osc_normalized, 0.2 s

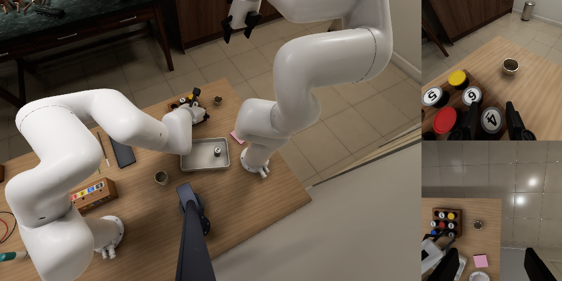R 466 -432 1106, 11 11 -99, 1 -99 -11, 89. L 365 -200 878, 49 -55 -68, -74 -67 0, 42. Camera -105 -28 1587, 39 -20 -90, -45 -89 0

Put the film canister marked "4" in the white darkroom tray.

[0.000, 0.000, 0.000, 0.000, 0.000, 0.000, -1.00, -0.001, -0.001, -0.020, 0.000, 0.000, 0.000, 0.06]
